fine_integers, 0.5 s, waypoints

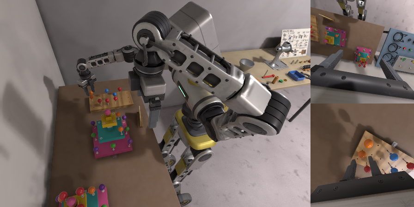R 534 -435 123, -6 6 -100, -76 -65 0, 36. L 345 209 606, 0 0 -100, 0 100 0, 110. Base. Camera 451 530 962, -27 -65 -71, -95 29 9
53407,-43471,12271,-28238,12956,1188,3637,34512,20917,60555,-15,31414,-22,11000,0,0,0

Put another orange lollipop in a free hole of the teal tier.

53565,-43709,8093,-28301,12834,1127,3637,34516,20915,60608,-15,31421,-21,11000,-1,2,-4
